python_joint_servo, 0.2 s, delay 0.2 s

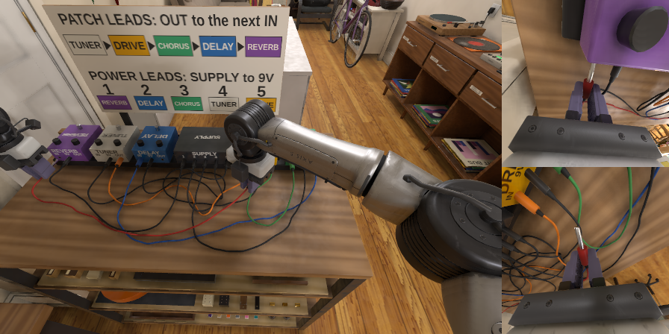R joints 98 -2 -95 65 -81 89 -90, 566 99 96, 0 0 -100, -39 -92 0, 12. L joints 107 68 -121 51 -67 84 171, 503 682 53, 3 -16 -99, 20 -97 16, 12. Torso joints 225. Base. Camera 237 19 515, 66 16 -73, 23 -97 0
right.servo_j([1.710, -0.040, -1.659, 1.139, -1.410, 1.547, -1.575])
right.gripper.move(0.012)
left.servo_j([1.872, 1.189, -2.106, 0.893, -1.164, 1.467, 2.990])
left.gripper.move(0.012)
torso.move(0.225)
base.move(0.000, 0.000, 0.000)

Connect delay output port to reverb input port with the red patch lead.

right.gripper.move(0.000)
left.servo_j([1.830, 1.130, -2.094, 0.794, -1.131, 1.475, 2.949])
left.gripper.move(0.000)
base.move(0.000, 0.000, -0.001)
